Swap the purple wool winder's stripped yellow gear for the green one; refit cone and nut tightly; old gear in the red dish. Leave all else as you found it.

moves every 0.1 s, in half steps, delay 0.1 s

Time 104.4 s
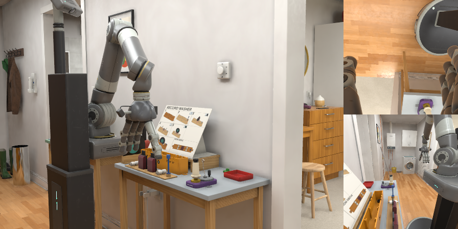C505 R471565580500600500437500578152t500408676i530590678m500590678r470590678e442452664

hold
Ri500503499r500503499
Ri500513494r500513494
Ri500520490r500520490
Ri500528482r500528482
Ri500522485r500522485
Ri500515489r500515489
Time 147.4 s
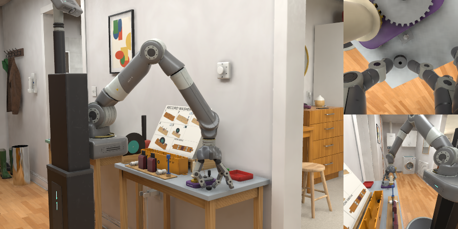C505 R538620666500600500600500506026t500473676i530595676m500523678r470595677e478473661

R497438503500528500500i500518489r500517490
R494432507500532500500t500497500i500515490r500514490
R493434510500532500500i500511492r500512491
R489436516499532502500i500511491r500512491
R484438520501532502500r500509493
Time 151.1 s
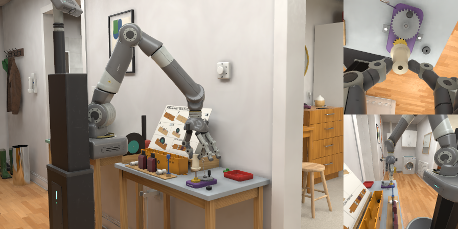C505 R524589683500600500576500435024t500474676i530605672m500522678r470605672e453454678

R500454500
R500454500
R500454500i500496501r500496502
R500452500
R507454498
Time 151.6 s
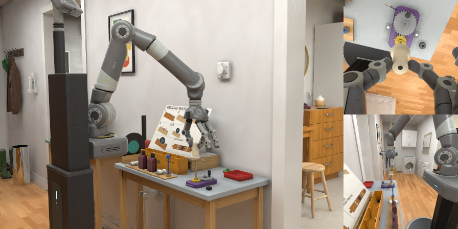C505 R524576684501600500576500435024t500474676i530596676m500522678r470596676e444450680

R533472495
R564492494
R584518491
R589536489
R582554491e587546480
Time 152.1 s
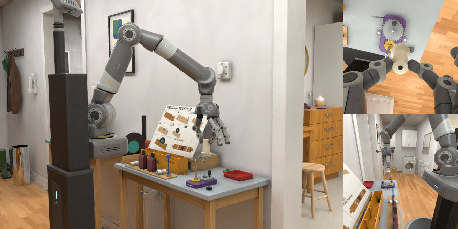C505 R539574682500600500576500435024t500474676i530594676m500522678r470595677e452453678

R571572492e583550481
R556584495
R538590497
R523584499
R511576499
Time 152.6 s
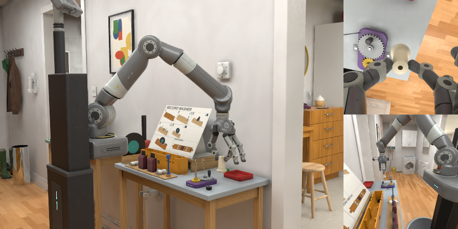C505 R555595680499600500576501435024t500474676i530594676m500522678r470594677e474467674

R504558499
R500544500
R498532501
R498524501
R500514500
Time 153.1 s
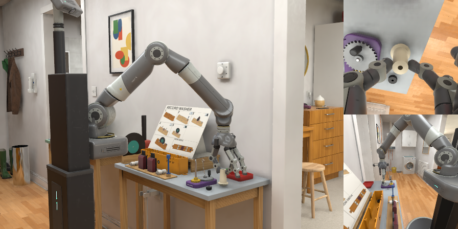C505 R556609680500600500576500435024t500474676i530594676m500522678r470594677e482474674

R500504500
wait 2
Rt500504499m500494498
R500498500t500499500m500499500
R500496500t500498500m500501500
R500494500t500497500m500503500
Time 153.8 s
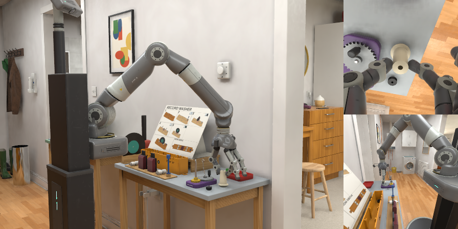C505 R556610680500600500576500435026t500473676i530594676m500523679r470594677e483474674

R500484500t500497500m500504500
R498470499500502500500i500502499r500502499
R496456501500512500500
R489448503498522501500i500513494r500513493e471472508
R476448503496528501500i500516491r500518489
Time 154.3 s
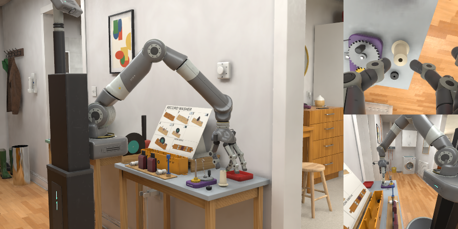C505 R556602680500600500571499430033t500470676i530596675m500527679r470596676e479471675

R465456504496532499500i500520488r500522486
R455464505498534499500i500517488r500517488
R448472508498534499500i500513490r500511492
R446480507496534501500i500508494r500506495
R443486508496534501500r500504497
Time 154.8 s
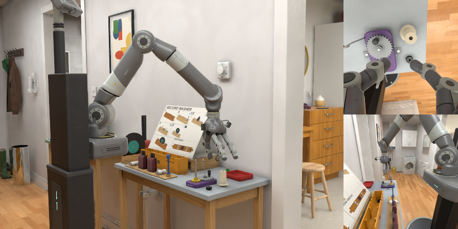C505 R544591681501600496546496411034t500470676i530621659m500527679r470621660e467461679

R444492506496534499500
R442494506496532499500
R441500508498532499500
R446510507498532499500i500500499
R465534504498522499500
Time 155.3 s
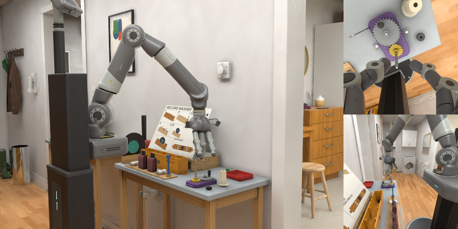C505 R528590683501600493514493401034t500470676i530624657m500527679r470625657e455455684

R485558502498510499500i500501499
R498570501
R500572500i500503497
R498568499i500504496e549528498
R500560500
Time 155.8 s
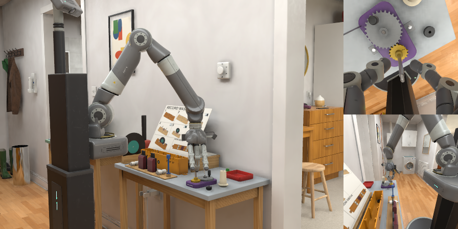C505 R524607684500600492507492401034t500470676i530621660m500527679r470624657e463459686

R500542500i500503497
R500526500
R499512502
R500504500i500503497
hold
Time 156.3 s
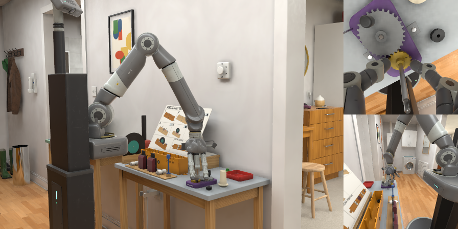C505 R524616684501600492507492401034t500470676i530620661m500527679r470624657e470463686

Ri500503497
Rt500505500i500506495m500494500
Rt500506500
Rm500494500
Rt500506500m500493500
Rt500506500m500494500
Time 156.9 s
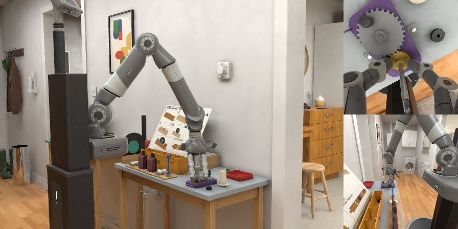C505 R524616684501600492507492401024t500475676i530623658m500522679r470624657e470463686

Rt500506500m500494500
Rt500506500m500498499
Rt500501500m500497499
Rt500504498i500499500m500490496r500499501
R500500500t500508496i500495504m500483493r500495504
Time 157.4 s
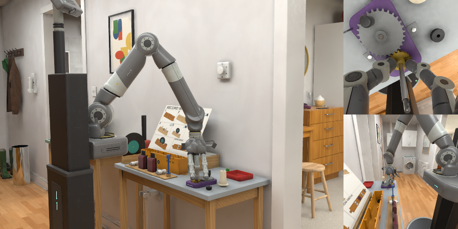C505 R524615684501600492507492401014t500480677i530624658m500518679r470624657e470463686

R500498500t500511495i500492507m500480491r500491507
R500492500502500501500t500512495i500492506m500482492r500492507
R500482500506500502500i500494504r500492506
R500470500506500500500i500495504m500483493r500492506
R500462500504500499500i500493505r500492505
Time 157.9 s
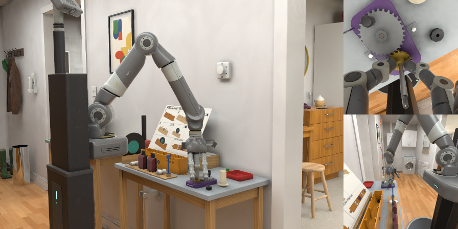C505 R524614684500600494507494400012t500480676i530612667m500515678r470615665e469463685

R498458499504500501500i500493505r500492505
R500458500506500502500i500497502r500492505
R500458500i500501499r500492504
R500456500504500501500
R500456500
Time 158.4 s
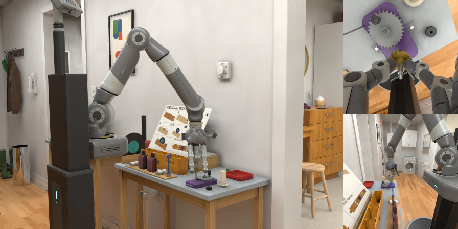C505 R524602683500600498507498400012t500480676i530605672m500515678r470603673e461457682

R500458500502500501500r500495502
R500458500
R500456500
R500458500
R502460501500502500500
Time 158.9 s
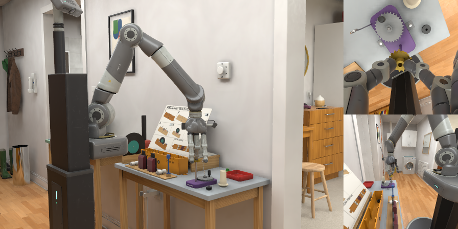C505 R524590683500600500507500400012t500480676i530603673m500515678r470596676e452453682

R512466508500510500500
R525474516499518502500
R539486522499526502500
R550496529500532500500e536514504
R554500530500534500500
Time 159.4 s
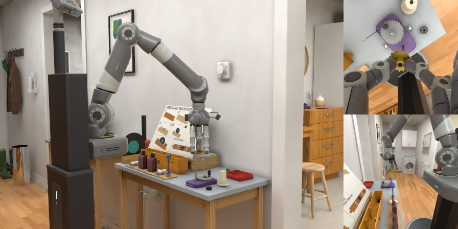C505 R530582687500600500494500400012t500480676i530603673m500515678r470596676e451453683

R552502530500536500500
R551504532501536498500
R551506532501534498500
R550508529500534500500
R550510529500534500500
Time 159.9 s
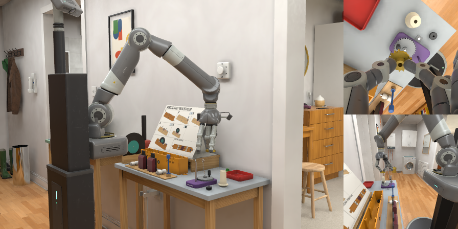C505 R544582695500600500460500408012t500480676i530603673m500515678r470596676e463458687

R552512530501534498500
R550514529501534498500
R550516529501536498500
R549518531501536498500
R548520529501534498500
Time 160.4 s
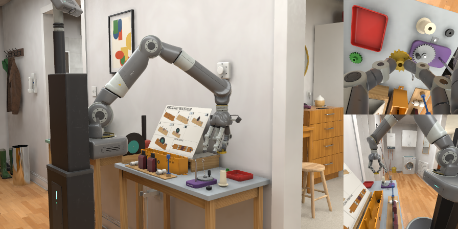C505 R559586703499600500432500427012t500480676i530603673m500515678r470596676e474467693

R546522528501534498500t500513495m500484494r500499501e537536517
R547526526501534498500
R545532526501534498500
R541536524500536500500
R536540521500534500500
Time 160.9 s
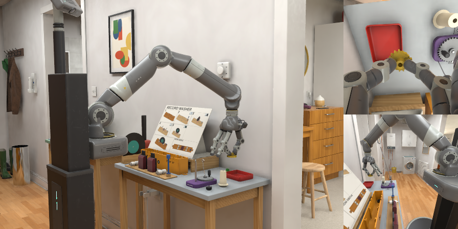C505 R572593711500600500411500454012t500480676i530603673m500515678r470595676e485478700

R530546517501534498500
R525550516499534498500
R516548511499530498500
R509542505501526498500
R504528501501518498500
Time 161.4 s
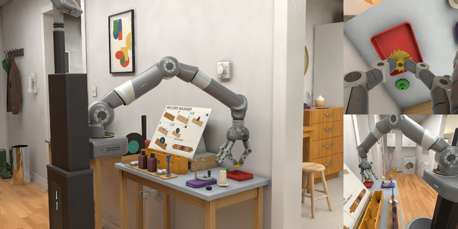C505 R579606716499600499401499486012t500480676i530603673m500515678r470595677e493490706

R502516501501508498500
hold
hold
R498498499500500500500
hold
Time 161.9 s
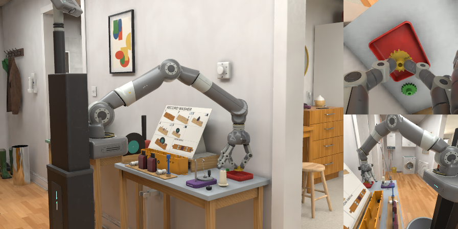C505 R580610716500600500400500494012t500480676i530603673m500515678r470595677e494493707

R500500500
hold
R501506498
R500516500
R500526500
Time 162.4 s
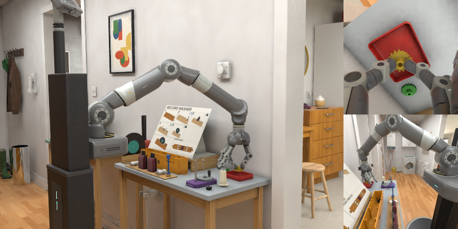C505 R580611716500600500400500494012t500480676i530603673m500515678r470595677e495493707

R500532500e507520519
R500532500e504520522
R499526502
R500514500
hold
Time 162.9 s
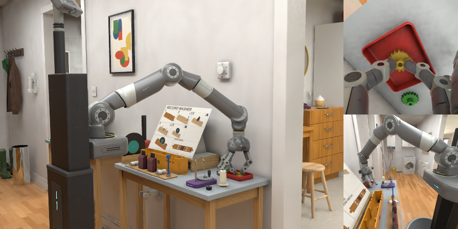C505 R580619716500600500400500494012t500480676i530603673m500515678r470595677e496498710

hold
R500500500
hold
Rt500507498i500502499m500492498
R500498500t500501500i500501500m500499500
R500496500t500498500m500501500
R500496500t500497500m500502500
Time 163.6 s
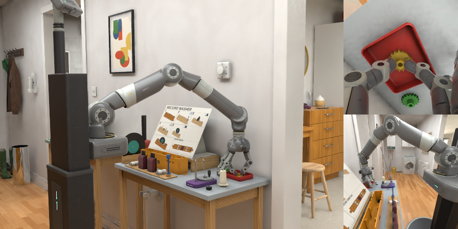C505 R580619716500600500400500494013t500480676i530604673m500516678r470595677e496498710

R500490500t500496499i500499501m500503499
R498480499t500493499i500506497m500508499r500509496
R495472509506504502500t500495500i500513491m500507500r500517491
R490470528514508502500i500510493r500517490
R484474547523510500500i500513490r500514491
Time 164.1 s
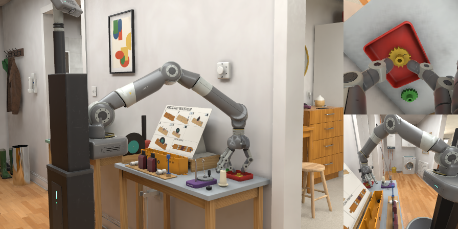C505 R580615717500600502400500496026t500474675i530609670m500523678r470603673e495496710

R480484561529512502500r500512491
R477494564530512505500i500509493r500511491
R477500564530512505500i500505495r500506495
R480502563528510504500i500504496r500505496
R479506556526510503500i500505496r500505496
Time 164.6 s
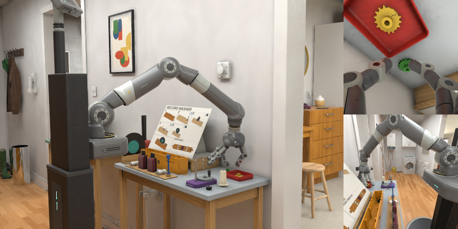C505 R574612733499596526400497507028t500473676i530621661m500525678r470620662e493490705

R485510545522508504500i500505496
R490510528515506505500i500505496
R494508515510504503500
Rr500501499
hold
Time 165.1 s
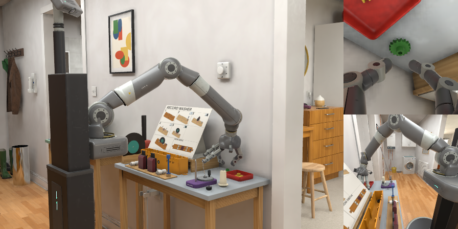C505 R571613744498591542401492513028t500473676i530624657m500525678r470624658e494491702

hold
R501510498e505506489
R501518498e509510490
R501524498
R499524502
